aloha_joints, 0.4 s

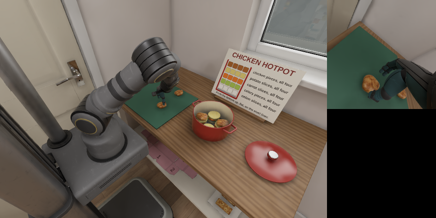R joints 52 46 58 121 -8 18 -67, 433 105 54, 0 0 -100, 40 92 0, 54, tips 13 6 105, 18 72 105, 4 72 105. Torso joints 572. Base. Camera -33 -431 625, 49 56 -67, 72 -69 -4
[0.900, 0.803, 1.013, 2.113, -0.139, 0.319, -1.162, 0.66, 0.013, 0.006, 0.105, 0.018, 0.072, 0.105, 0.004, 0.072, 0.105, 0.572, 0.000, 0.000, 0.000]

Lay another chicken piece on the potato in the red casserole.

[0.854, 0.898, 0.941, 2.089, -0.184, 0.270, -1.203, 0.67, 0.013, 0.006, 0.105, 0.018, 0.072, 0.105, 0.004, 0.073, 0.105, 0.572, 0.000, 0.000, 0.000]
